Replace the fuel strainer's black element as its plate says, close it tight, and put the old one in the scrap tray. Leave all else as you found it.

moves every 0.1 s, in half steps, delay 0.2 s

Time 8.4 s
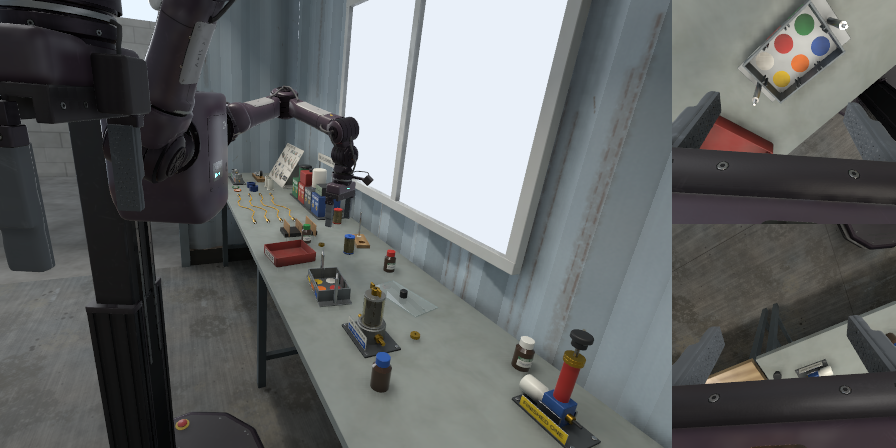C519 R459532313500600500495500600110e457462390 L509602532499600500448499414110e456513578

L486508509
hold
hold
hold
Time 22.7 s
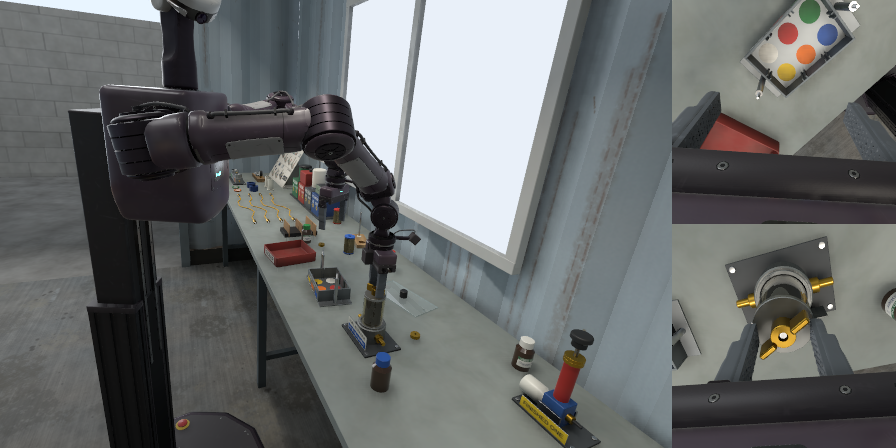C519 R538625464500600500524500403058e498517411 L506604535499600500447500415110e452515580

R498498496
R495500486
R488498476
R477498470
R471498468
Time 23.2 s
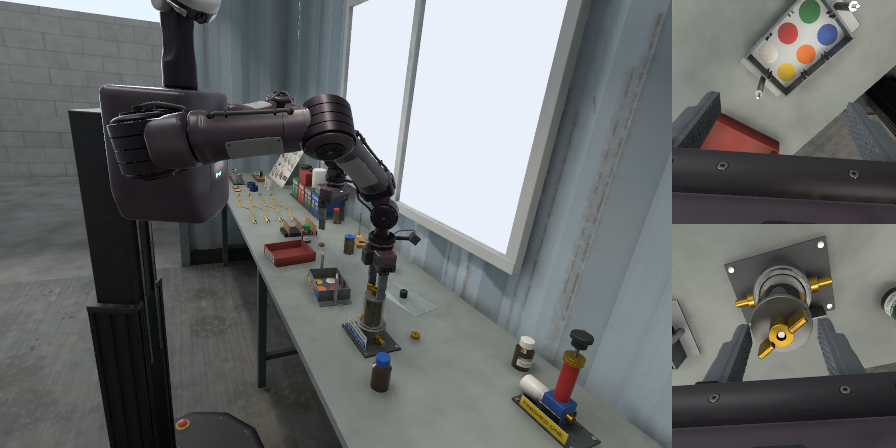C519 R537625462500600500524500403058e498517408 L506604535499600500447500415110e452515580

R478498463
R492498457
R511498458
R529498464e502516487
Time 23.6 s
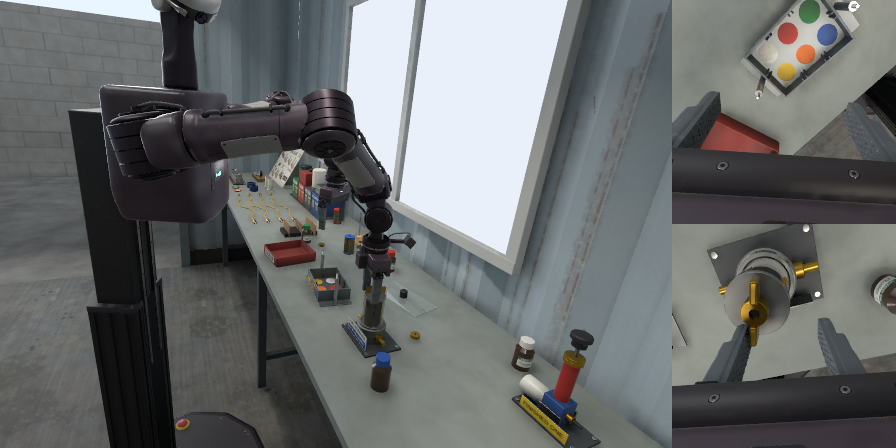C519 R533625456500600501524500403059e498515400 L506604535499600500447500415110e452515580

R544498481e505528504
R550498497
R545498516
R534498531
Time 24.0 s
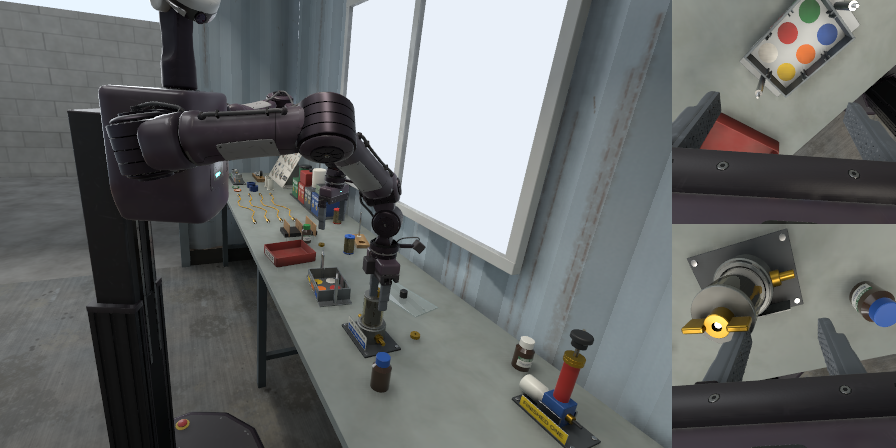C519 R540625451500600501524501403058e499518400 L506604535499600500447500415110e452515580

R516498539
R494498541
R474498535
R461498526
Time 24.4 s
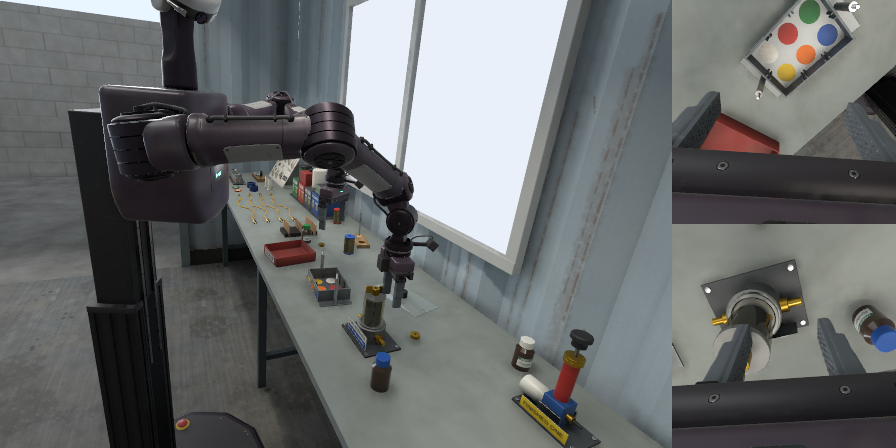C519 R547625457500600500524500403057e499521410 L506604535499600500447500415110e452515580

R450498510
R446498492
R450498473
R464498461
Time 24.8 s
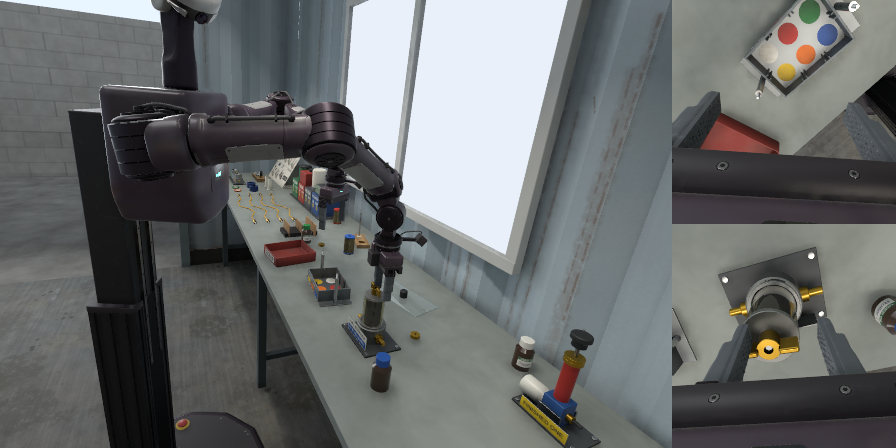C519 R537625461500600500523500403058e499519406 L506604535499600500447500415110e452515580

R486498455
R506498455
R522500464
R528500476
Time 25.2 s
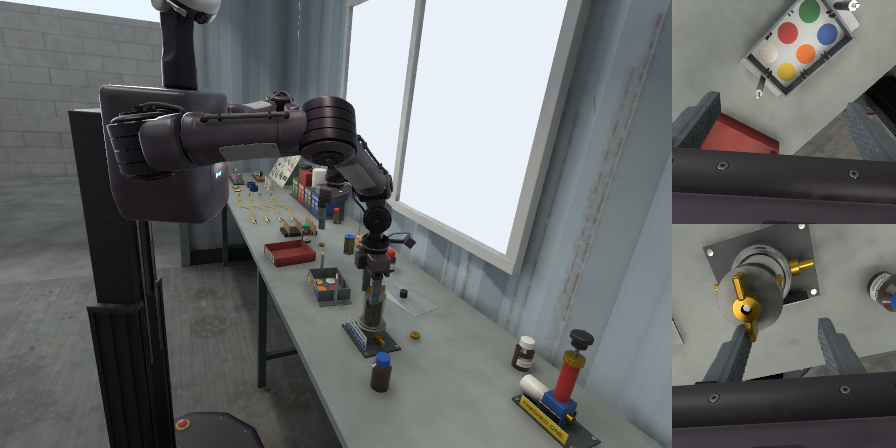C519 R533624454500600501524500403059e499517397 L506604535500600500447500415110e452515580

R520498487
hold
R500498497
hold
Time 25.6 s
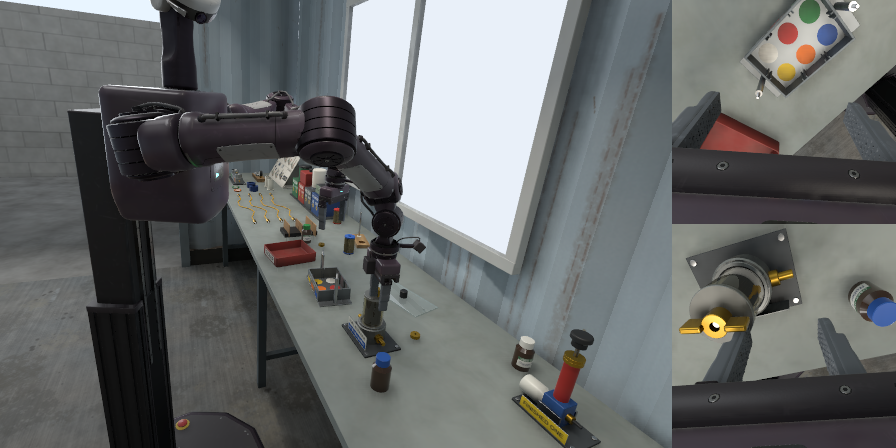C519 R538624450500600500524500403058e499518397 L506604535499600500447500415110e452515580

R501498498
R514498501
R530498503
R538498516
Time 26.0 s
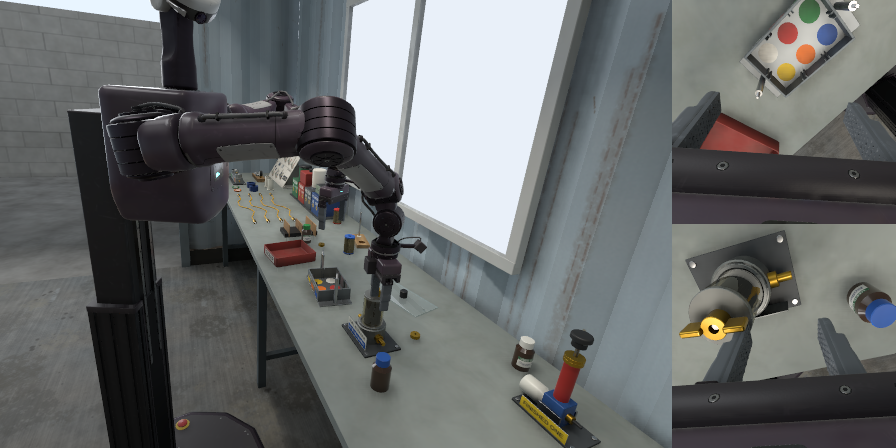C519 R539624450500600500524500403058e499518398 L506604535499600500447500415110e452515580

R537498528
R521498538
R500498540
R478498536
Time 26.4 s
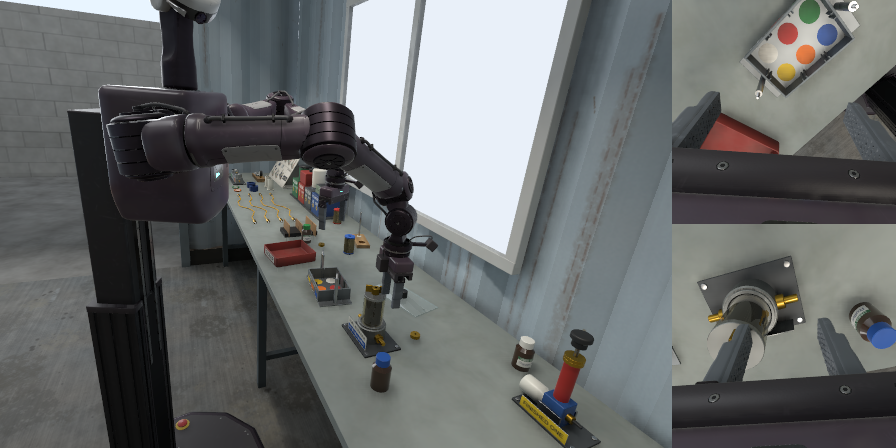C519 R547624457500600500524500403057e499521407 L506604535499600500447500415110e452515580

R462498527
R450498513
R445498496e500484477
R450498477e500486467
